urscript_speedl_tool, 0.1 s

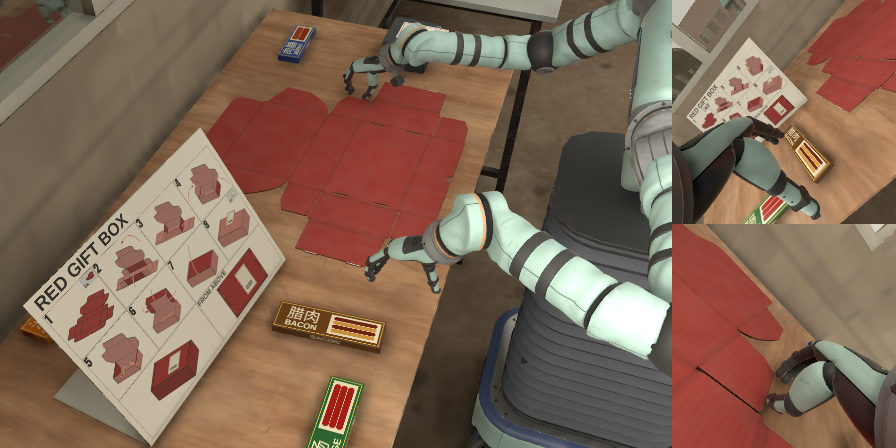R 54 1017 1414, -17 98 6, -89 -18 42, 24, tips 12 22 104, 18 58 105, 4 58 106. L 108 874 725, 0 100 0, 94 0 -33, 81, tips 13 10 103, 18 -89 104, 3 -89 105. Base. Camera 1033, 0 72 70, 100 0 0

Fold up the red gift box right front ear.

speedl(in_tool([0.057, -0.037, -0.007, 0.00, 0.00, 0.00]), a=5) # right
rq_move(166) # right
set_thumb([0.003, -0.014, 0.001]) # right
set_index([0.000, 0.000, 0.000]) # right
set_middle([0.000, 0.000, 0.000]) # right
speedl(in_tool([0.000, 0.000, 0.000, 0.00, 0.00, 0.00]), a=5) # left
rq_move(0) # left
set_thumb([0.000, 0.000, 0.000]) # left
set_index([0.000, 0.000, 0.000]) # left
set_middle([0.000, 0.000, 0.000]) # left
set_base([0.000, 0.000, 0.00])
